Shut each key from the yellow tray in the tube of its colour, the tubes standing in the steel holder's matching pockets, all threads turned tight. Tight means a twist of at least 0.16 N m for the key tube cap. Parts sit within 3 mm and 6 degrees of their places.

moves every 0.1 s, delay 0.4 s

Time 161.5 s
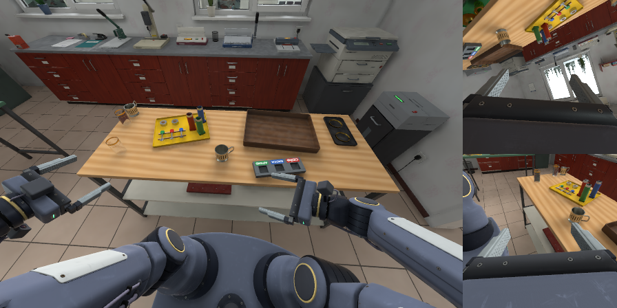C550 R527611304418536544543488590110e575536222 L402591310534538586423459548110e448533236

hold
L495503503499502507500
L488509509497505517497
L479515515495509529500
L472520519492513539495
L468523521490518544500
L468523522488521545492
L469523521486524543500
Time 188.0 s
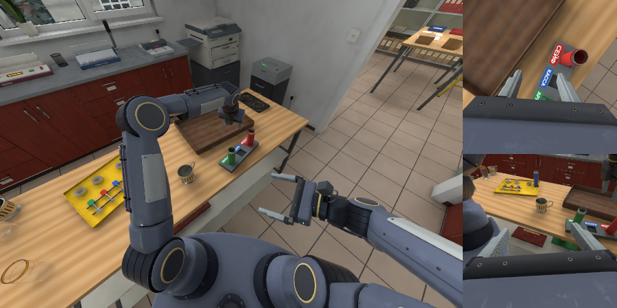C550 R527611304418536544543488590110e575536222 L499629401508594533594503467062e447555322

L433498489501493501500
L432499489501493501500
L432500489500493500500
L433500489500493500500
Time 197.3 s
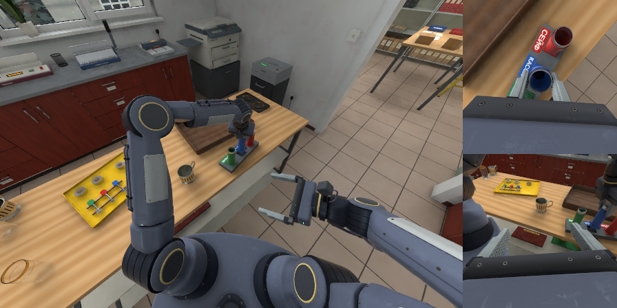C550 R527611304418536544543488590110e575536222 L513639389509594533597500474038e451556323

L499508499
L499508499
L499507499
L500504499
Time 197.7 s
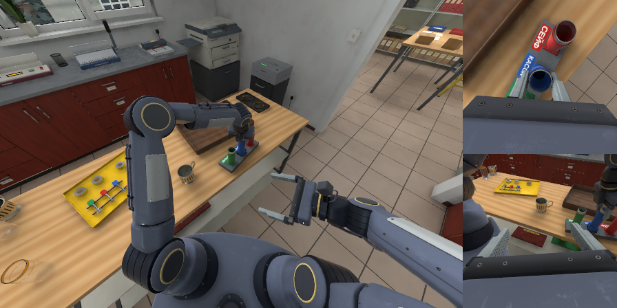C550 R527611304418536544543488590110e575536222 L513643388510594533596500473038e452557324

hold
hold
L499499499500500500524
hold
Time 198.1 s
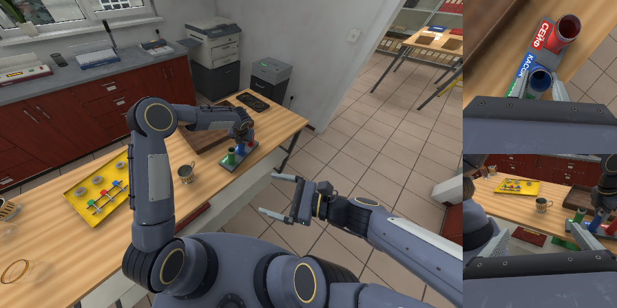C550 R527611304418536544543488590110e575536222 L513647388509594533596500473038e452558325

hold
hold
hold
hold
L500497500
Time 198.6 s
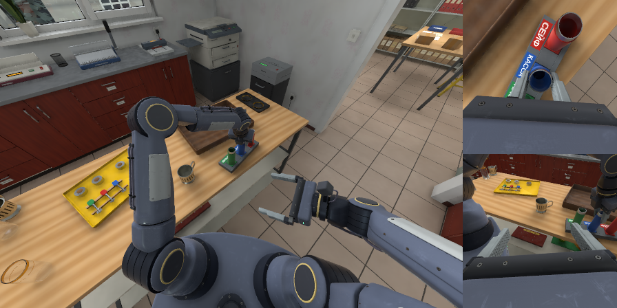C550 R527611304418536544543488590110e575536222 L513647388509594533596500473039e453558325

L500484499499498499500
L498470498498495498500
L484461494497490496500
L468461490496486496500e473483481
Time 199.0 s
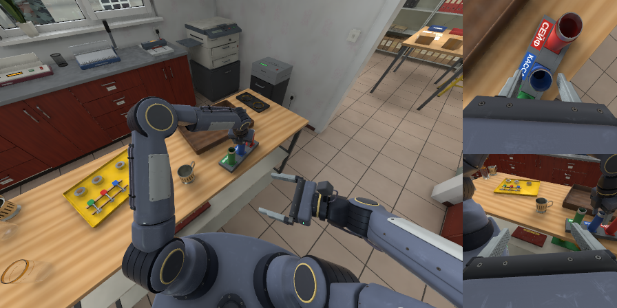C550 R527611304418536544543488590110e575536222 L513647388509594532596500473062e452558325

L451471486497485497500e467481475
L440483484499486499500
L434491483500487500500
L433494483501488501500
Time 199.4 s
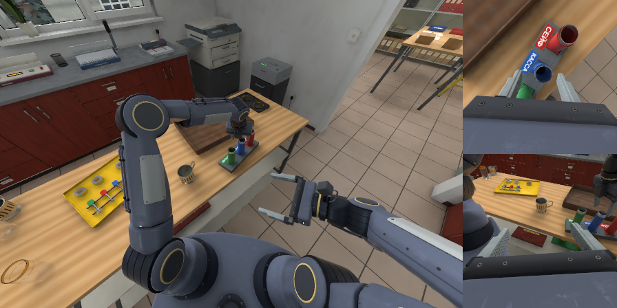C550 R526611304418536544543488590110e575536222 L509635387510595530598495483062e449554321

L433496482502488501500
L434497482502489501500
L434498482501489501500
L433499482500489500497
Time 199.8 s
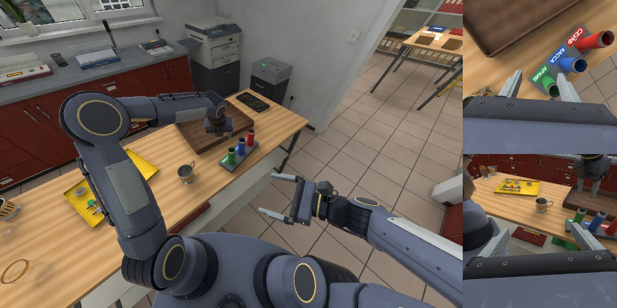C550 R527611304418536544543488590110e575536222 L485628381505595531600493503062e436546309

L436501482499489498500
L434502481498489497500
L436503481497490496500
L436504481495490495497
